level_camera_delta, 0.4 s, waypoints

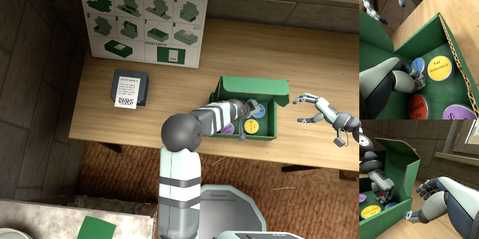R 410 911 241, -70 71 5, -27 -33 90, 50, tips 12 8 104, 18 70 105, 3 70 105, -11 71 102. L 259 1013 250, -4 100 -1, -90 -4 -44, 0, tips 12 -37 104, 16 -43 106, 3 -42 104, -10 -42 102. Base. Camera 1040, 1 97 22, 100 -1 0

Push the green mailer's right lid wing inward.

R500500500t500500500i500500500m500500500r500500500 L500512502501500500500t501500500i502502500m500500501r500500500 B500500500
